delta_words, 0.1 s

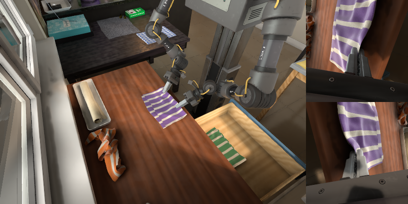R 69 783 764, -48 61 -63, -56 -77 -31, 2. L 142 784 639, -77 62 -14, 56 77 31, 2. Camera 1606, -1 76 65, 100 1 0

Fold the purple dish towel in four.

R right 2 near 5 ccw 1 close 2 L left 3 away 5 tipaway 0 close 2
